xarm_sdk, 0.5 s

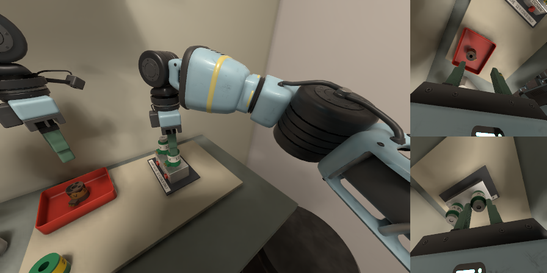R 592 16 132, -1 0 -100, -99 -15 0, 34. L 551 254 181, -1 0 -100, -71 -71 1, 58. Base. Camera 246 -17 364, 85 -16 -51, -19 -98 0
right.set_servo_cartesian([591.6, 15.8, 131.8, 179.8, 0.3, -81.3])
right.set_gripper_position(265)
left.set_servo_cartesian([550.7, 253.7, 181.5, 179.7, 0.3, -44.8])
left.set_gripper_position(449)
base.move(0.0, 0.0, 0.0)

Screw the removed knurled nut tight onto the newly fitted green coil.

right.set_servo_cartesian([591.4, 16.1, 131.4, 180.0, 0.2, -21.3])
left.set_servo_cartesian([550.7, 253.8, 181.4, 179.7, 0.3, -44.8])
base.move(-0.2, -0.1, 0.0)
